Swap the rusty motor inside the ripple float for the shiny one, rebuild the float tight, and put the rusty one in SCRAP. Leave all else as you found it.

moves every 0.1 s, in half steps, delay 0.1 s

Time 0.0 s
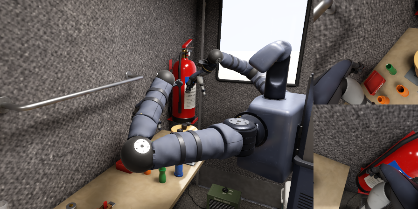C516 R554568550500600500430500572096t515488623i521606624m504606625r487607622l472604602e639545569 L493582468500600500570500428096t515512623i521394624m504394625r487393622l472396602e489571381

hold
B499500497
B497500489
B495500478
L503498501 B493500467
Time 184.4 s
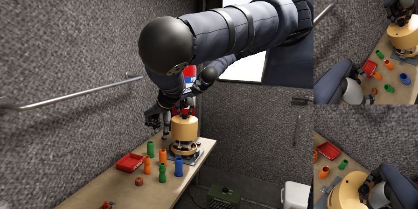C516 R533584499499600501413499549011t514529624i515565625m506545562r490543556l478542550e603516549 L504581441500600500552500415029t515483624i515423625m506456574r490460566l479461560e506502346

R502510499
R500510500
R500510500e495498498
R500510500
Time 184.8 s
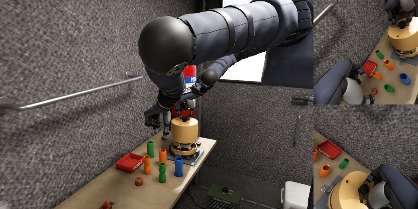C516 R533586499499600501413499549011t514529624i515565625m506545562r490543556l478542550e603517548 L504581441500600500552500415029t515483624i515423625m506456574r490460566l479461560e506502346

R500510500
R502510499
R502510499
R500510500
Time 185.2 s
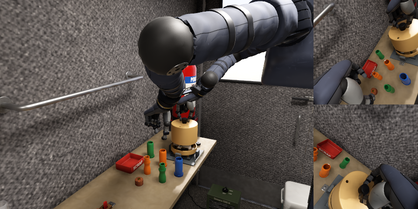C516 R533589499499600501413499549011t514529624i515565625m506545562r490543556l478542550e603517548 L504581441500600500552500415029t515483624i515423625m506456574r490460566l479461560e506502346

R500510500
R500510500
R500510500
R500510500
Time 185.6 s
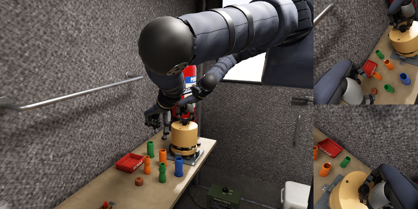C516 R533591499499600501413499549011t514529624i515565625m506545562r490543556l478542550e603519547 L504581441500600500552500415029t515483624i515423625m506456574r490460566l479461560e506502346

R502510499
R502510499
R500510500
R500510500
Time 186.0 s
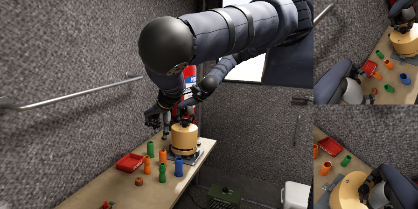C516 R533594499499600501413499549011t515529624i515565625m506545562r490543556l478542550e603520547 L504581441500600500552500415029t515483624i515423625m506456574r490460566l479461560e506502346

R500510500
R500508500
hold
hold
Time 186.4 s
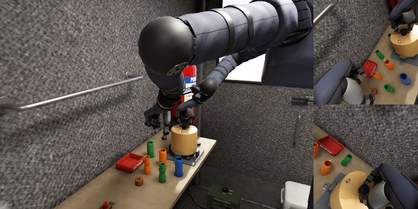C516 R533596499499600501413499549011t515529624i515565625m506545562r490543556l478542550e603522546 L504581441500600500552500415029t515483624i515423625m506456574r490460566l479461560e506502346

R502500499t502514496i502486496
Rt501505499i501495499
R500500500t500499500i500501500
Rt500498500i500502500
Rt500497500i500503500
Rt500496500i500504500
Rt500492500i500507500m500499505r500499502l500499501
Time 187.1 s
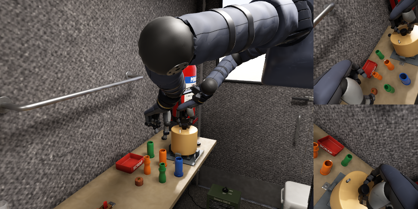C516 R533596499499600501413499549015t515526624i515567625m506545562r490543556l478542550e603522546 L504581441500600500552500415029t515483624i515423625m506456574r490460566l479461560e506502346

Ri500506500m500498507r500498506l501498505
Rm500498508r500498504l500498504
Ri500502500m500500506r500498506l501499506
Rm500501505r500499505
